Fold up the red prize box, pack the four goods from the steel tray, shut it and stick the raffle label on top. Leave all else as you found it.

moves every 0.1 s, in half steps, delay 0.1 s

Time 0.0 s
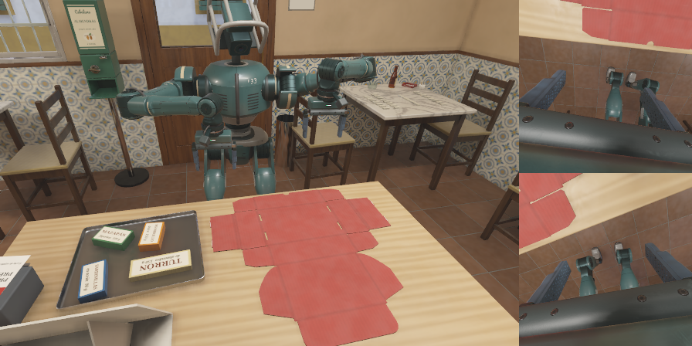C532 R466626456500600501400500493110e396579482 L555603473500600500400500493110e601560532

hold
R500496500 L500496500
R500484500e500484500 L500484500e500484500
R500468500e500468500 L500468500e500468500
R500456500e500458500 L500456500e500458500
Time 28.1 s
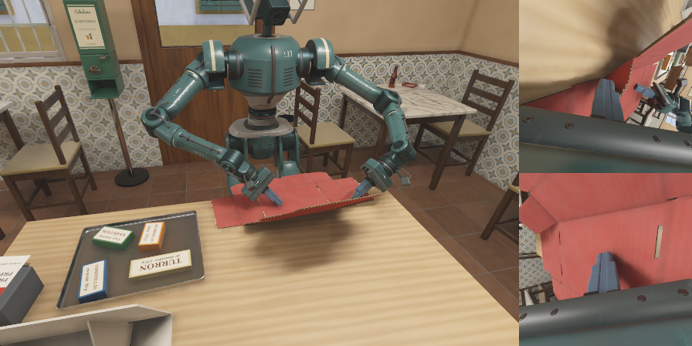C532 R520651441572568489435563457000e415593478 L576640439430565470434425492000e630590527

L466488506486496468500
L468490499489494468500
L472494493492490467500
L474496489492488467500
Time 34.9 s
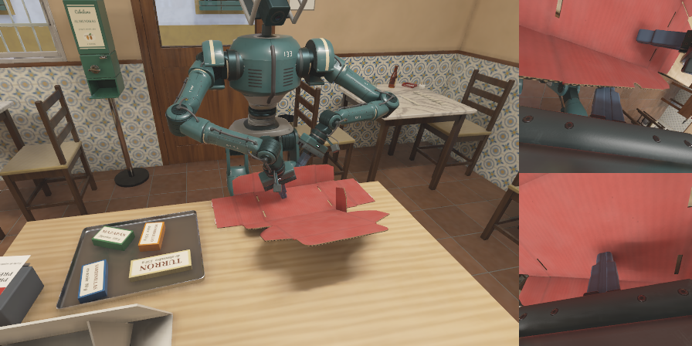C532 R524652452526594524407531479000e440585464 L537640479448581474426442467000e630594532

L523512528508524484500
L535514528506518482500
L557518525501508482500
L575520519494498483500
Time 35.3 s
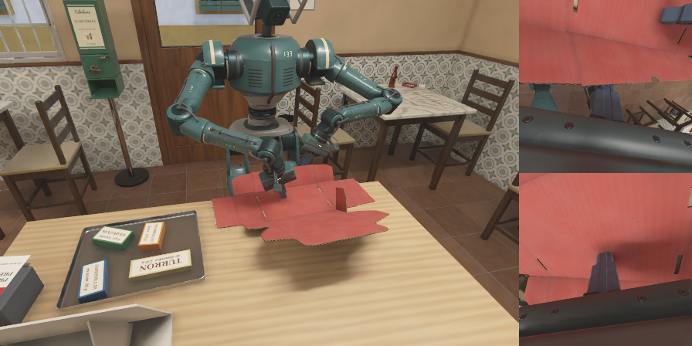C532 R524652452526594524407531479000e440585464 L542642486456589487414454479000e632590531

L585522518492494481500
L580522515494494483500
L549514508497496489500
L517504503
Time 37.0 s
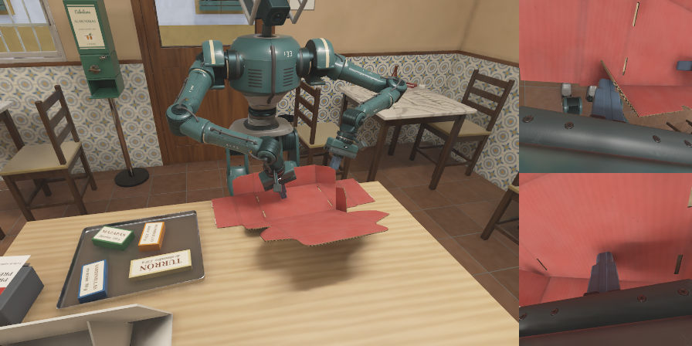C532 R524652452526594524407531479000e440585464 L567641473469592474408464483000e638582541

L461488460518500509500e474510438
L451492473518500509500
L444496485516500508500
L445502498510500506500
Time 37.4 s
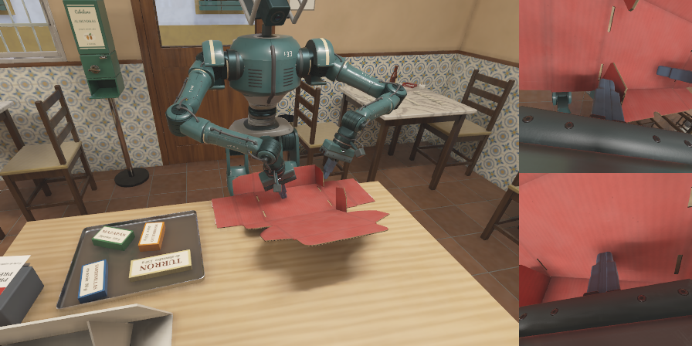C532 R524652452526594524407531479000e440585464 L558639466463592487411461478000e632584527

L445510509504500505500
L449518523
L455522532500500504500
L470518526
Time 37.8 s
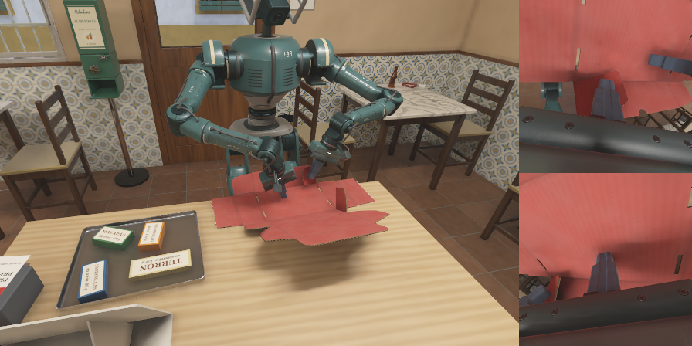C532 R524652452526594524407531479000e440585464 L546641469461591490412459477000e627588521

L487510513
hold
hold
L503486490
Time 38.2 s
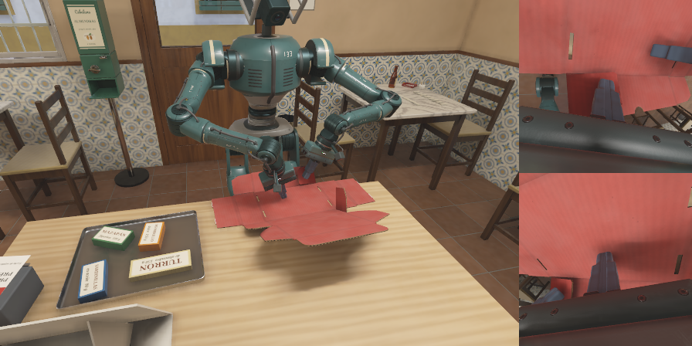C532 R524652452526594524407531479000e440585464 L544643472459591489412458477000e627590522

L508458479
L514438476499500502500
L526434483498500503500
L543450507498500508500
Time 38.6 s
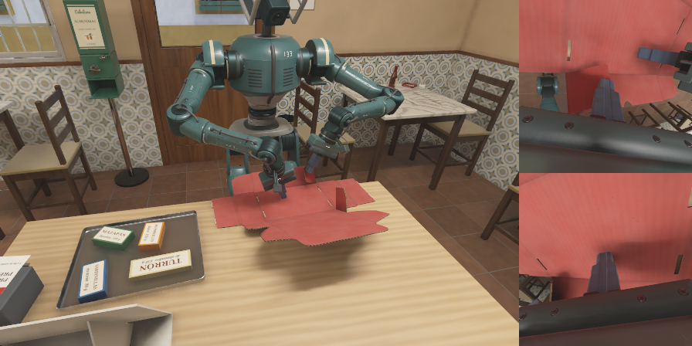C532 R524652452526594524407531479000e440585464 L546633468459590489413457477000e628587521

L559474538497500512500
L568490557497500517500e556466608
L571498561496500519500e550456619
L564508552495496520500
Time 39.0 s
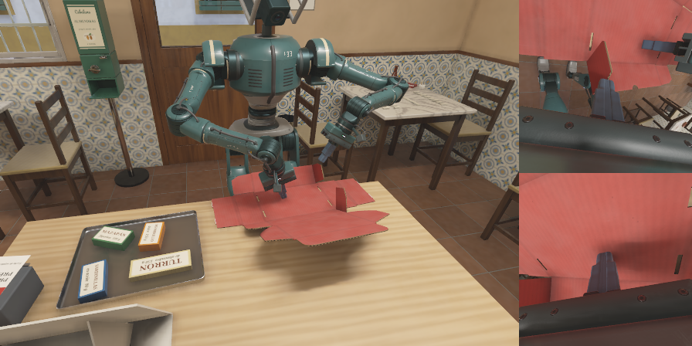C532 R524652452526594524407531479000e440585464 L559627477450585486417448478000e637580536

L548524536492488521500
L533538522491482523500
L525546517490480524500
L522550513490478524500
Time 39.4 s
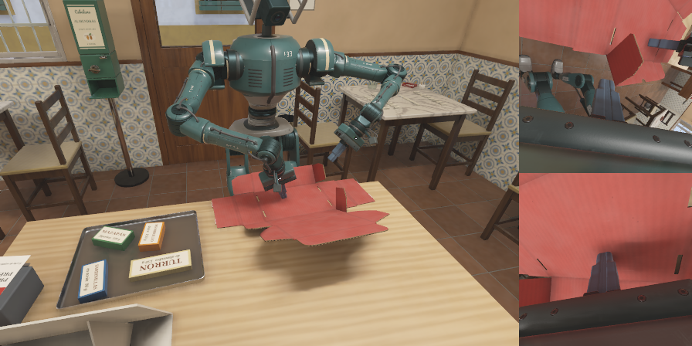C532 R524652452526594524407531479000e440585464 L569633485438574476430433475000e642573557

L520552510490476524500
L519558507489478522500
L517562503491484515500
L511566497495490509500
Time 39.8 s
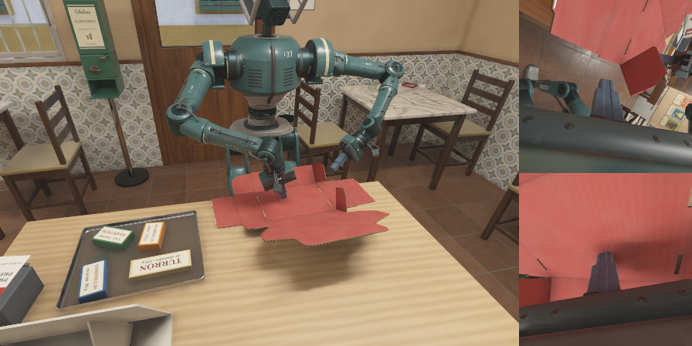C532 R524652452526594524407531479000e440585464 L573645487431560460448420470000e642571565

L506570490498494503500
L503558476
L500534461
L502512450
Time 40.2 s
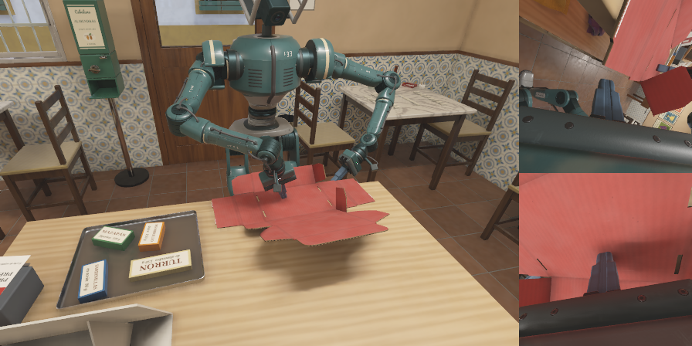C532 R524652452526594524407531479000e440585464 L574658484431557456452418470000e640581562

L502502445
L501500459
L503498476
hold
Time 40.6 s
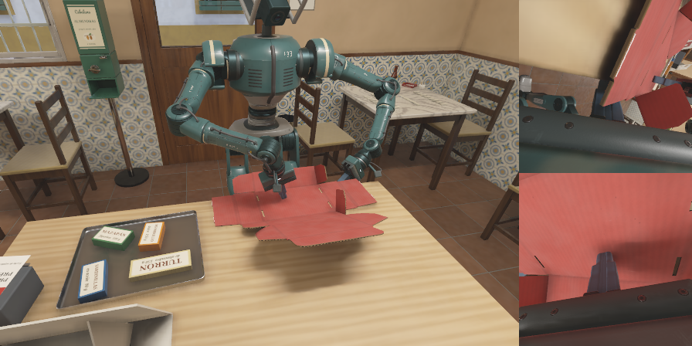C532 R523652452526594523407531480000e440585464 L574659475431557456451418470000e639586556

hold
L499500497
L504490498500500504500
L514472497496500511500
L517458494491500515500e504488516
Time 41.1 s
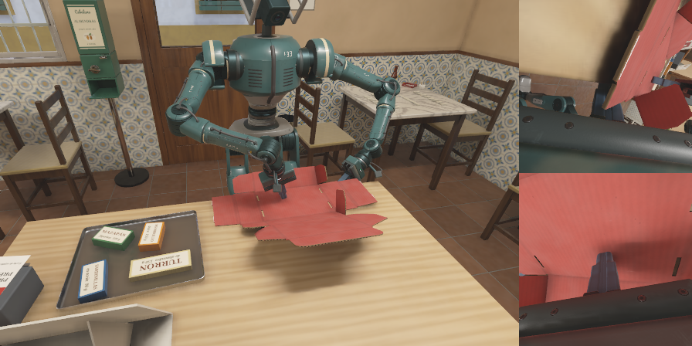C532 R523652452526594523407531480000e440585464 L574658474430556456452417470000e639587556

L512450488489502514500
L500446481490504513500
L491442476490506513500
L480446479492508509500
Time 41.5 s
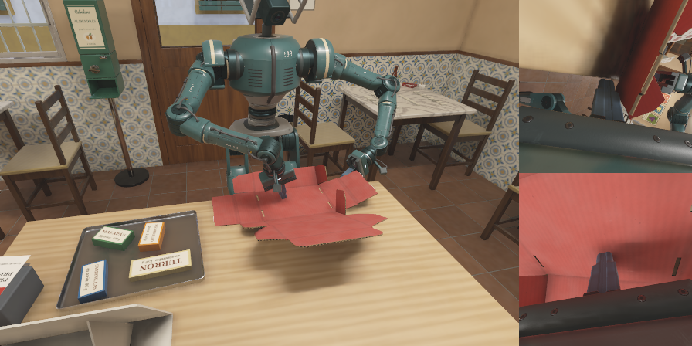C532 R523652452526594523407531480000e440585464 L576649473424546455461411476000e639585559

L470458487497510505500
L463464487499512502500
L457470486502512497500
L453478486505514491500
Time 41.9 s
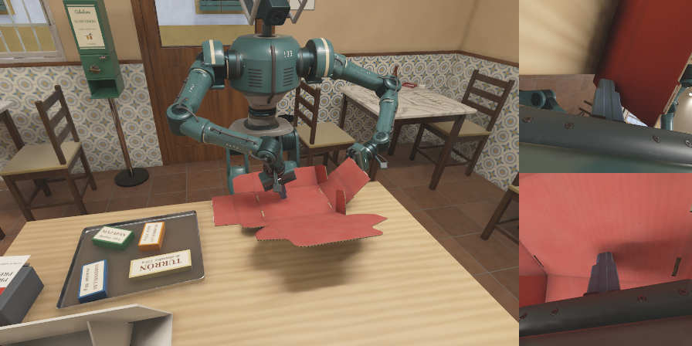C532 R523652452526594523407531480000e440585464 L570639470419542459463409482000e639584556

L450486486506514485500
L447496487509510482500
L446506489509508477500
L458510491507506481500
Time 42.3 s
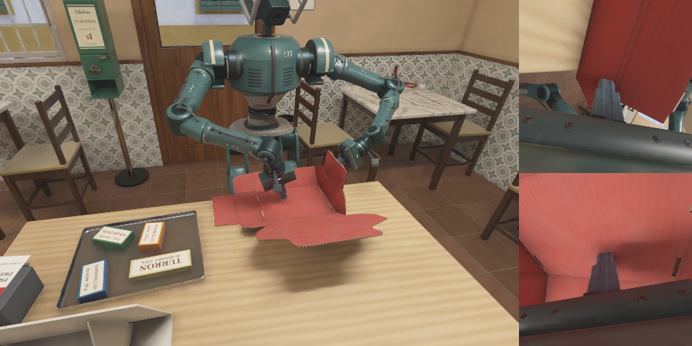C532 R523652452526594523407531479000e440585464 L560635468420552469451415482000e639584547

L480504495
L510492503501500498500
L540476515
L558464523
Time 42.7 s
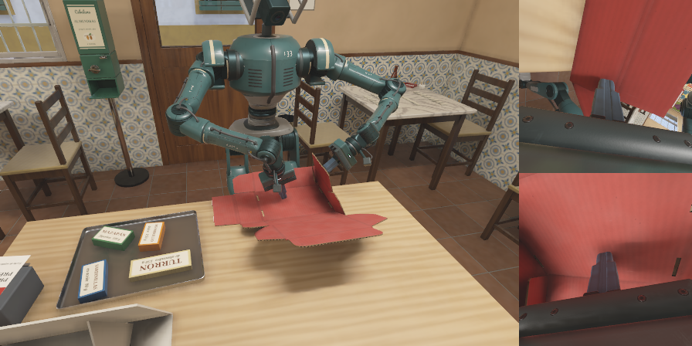C532 R523652452526594523407531479000e440585464 L556636467425560473443420480000e638583542

L563460526
L547466526496510495540
L520476526488528486540
L497484524483542478540e503484490
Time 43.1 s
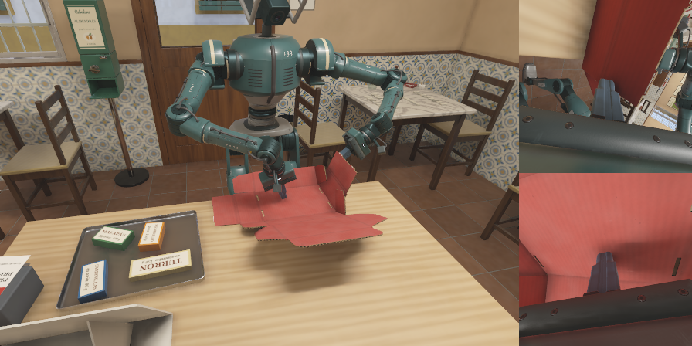C532 R523652452526594523407531479000e440585464 L568628473425561474441421483000e642576552

L485488526480546474540e499492478
L486492520484536481536
L492496509493518491500
L499500502
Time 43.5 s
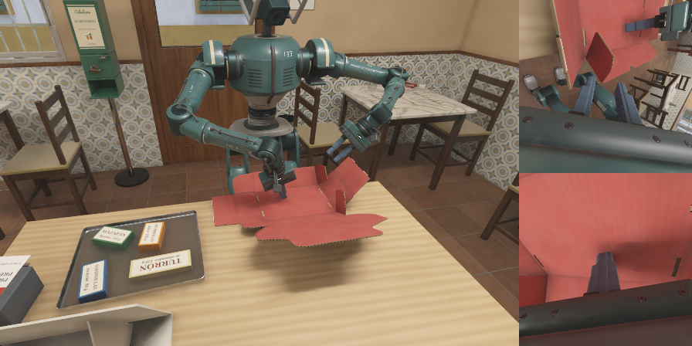C532 R523652452526594523407531479000e440585464 L566625478430570487429431513034e642574550

hold
hold
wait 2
L499502497
hold
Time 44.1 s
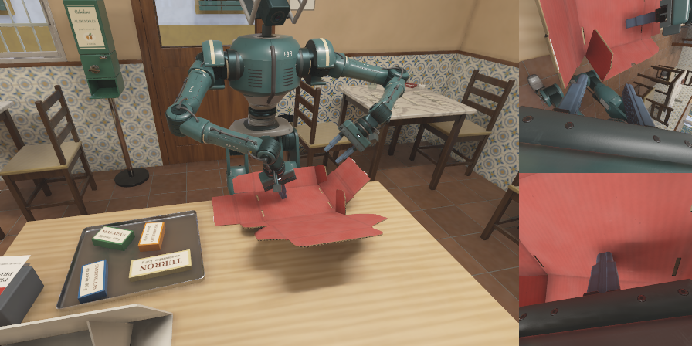C532 R523652452526594523407531479000e440585464 L566625479430571489428432515052e642574549

hold
hold
L491496511490520489500
L479492523481540477500
L474492524479548473500
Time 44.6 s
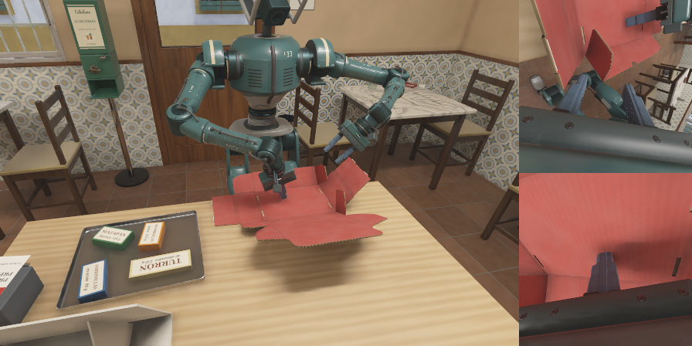C532 R523652452526594523407531479000e440585464 L565625480432573491427434521052e641574549

L475494518478548475500
L474498512478548475500
L470502508479548473500
L462508498480548474500
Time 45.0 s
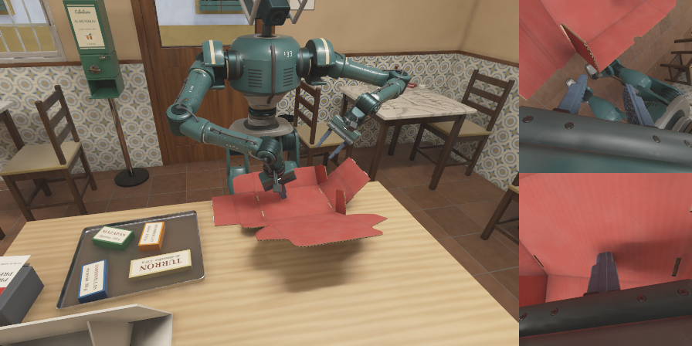C532 R523652452526594523407531479000e440585464 L560623484446584499431456557052e640575541

L458514489479546476500e469508423
L456520483478546475500
L456522481478548475500
L457522479479548476500
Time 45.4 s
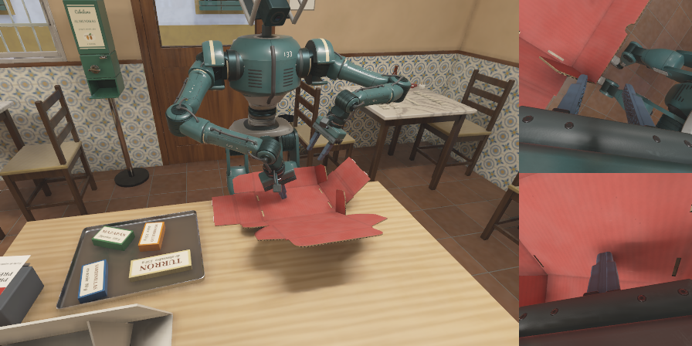C532 R523652452526594523407531479000e440585464 L551626483464593501451480585052e633578524

L460526481479546476500
L473540484486530485500
L484554488492514493500
L492564493
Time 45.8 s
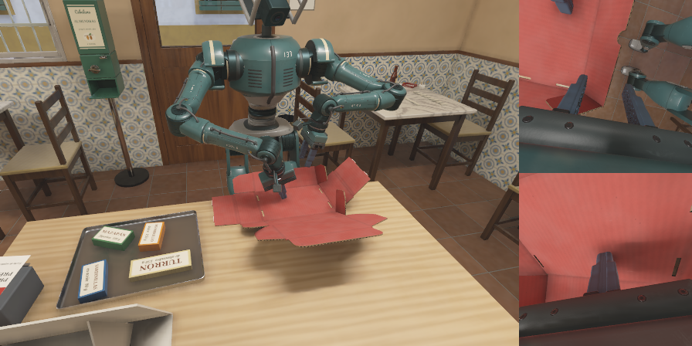C532 R523652452526594523407531479000e440585464 L543632478479598497478499598052e623581511

L496562495500500500489
L500538488
L502512480500500500480
L505500475
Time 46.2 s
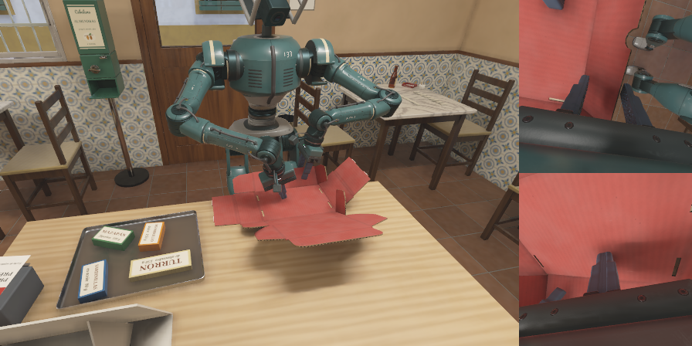C532 R523652452526594523407531479000e440585464 L542644477480598496480500598043e621586511

L507502472498500499488
L506504474
L505502475500498500490
L505500475
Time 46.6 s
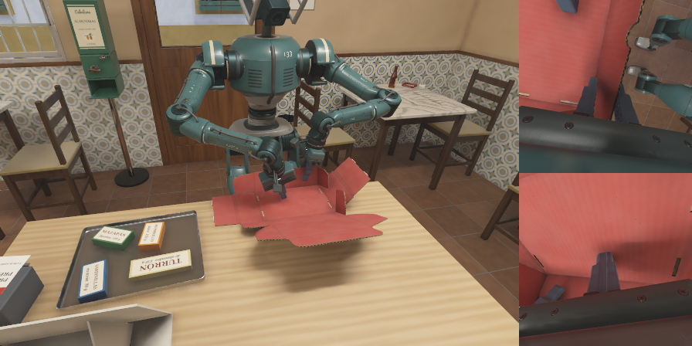C532 R523652452526594523407531479000e440585464 L543644472480598496481500598023e620586509

L504500477500500500485
L502500485
hold
hold
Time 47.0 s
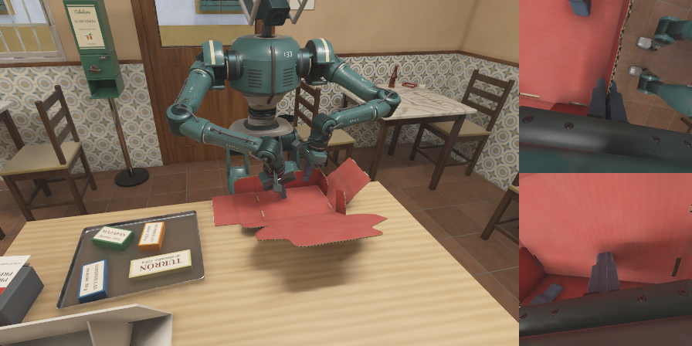C532 R523652452526594523407531479000e440585464 L543644469480598497481499598003e619585508

hold
hold
R491492499
R483466490
R475444483500500500500
